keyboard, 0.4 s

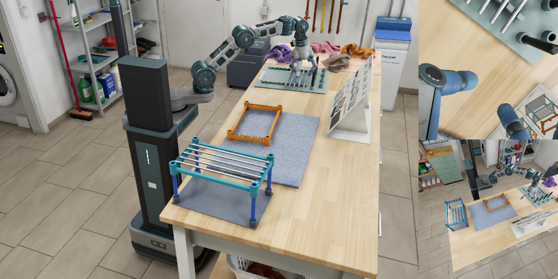R 469 788 1822, 18 98 3, 88 -14 -46, 40, tips 0 -30 157, 124 0 138, 0 30 158, -124 0 138. Base. Camera 1812, -2 55 84, 100 4 0

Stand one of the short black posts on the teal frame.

> d6 w9 k3 q16 l2
